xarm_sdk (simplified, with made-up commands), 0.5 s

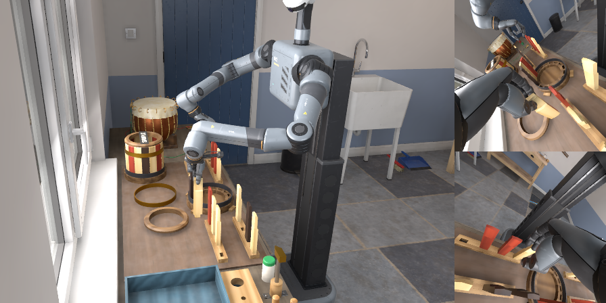R 389 -236 231, 1 0 -100, -97 25 -1, 26, tips 16 26 124, 25 68 124, 6 68 124, -13 40 66. L 521 208 239, 0 -3 -100, 13 99 -3, 6, tips 17 -36 123, 25 -59 124, 6 -58 124, -13 -42 57. Base. Camera 794 1618 980, -24 -89 -40, -97 25 3
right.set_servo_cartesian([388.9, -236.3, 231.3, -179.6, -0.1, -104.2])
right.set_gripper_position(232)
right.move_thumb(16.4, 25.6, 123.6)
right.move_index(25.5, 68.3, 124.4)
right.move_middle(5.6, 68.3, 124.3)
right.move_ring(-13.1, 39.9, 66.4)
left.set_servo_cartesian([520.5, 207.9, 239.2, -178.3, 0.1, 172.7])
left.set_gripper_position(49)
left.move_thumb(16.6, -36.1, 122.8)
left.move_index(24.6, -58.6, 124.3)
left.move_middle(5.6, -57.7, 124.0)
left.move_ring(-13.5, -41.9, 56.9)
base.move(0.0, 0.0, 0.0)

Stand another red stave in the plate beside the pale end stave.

right.set_servo_cartesian([340.1, -325.9, 207.0, -179.7, -0.4, -91.4])
right.move_thumb(16.5, 25.7, 123.6)
right.move_index(25.6, 68.9, 124.4)
right.move_ring(-13.3, 40.2, 65.8)
left.set_servo_cartesian([509.7, 111.8, 239.7, -178.0, 0.2, 133.7])
left.set_gripper_position(0)
left.move_thumb(21.9, -69.5, 105.7)
left.move_index(22.6, -39.7, 116.2)
left.move_middle(5.6, -40.8, 115.0)
left.move_ring(-13.2, -41.1, 57.3)
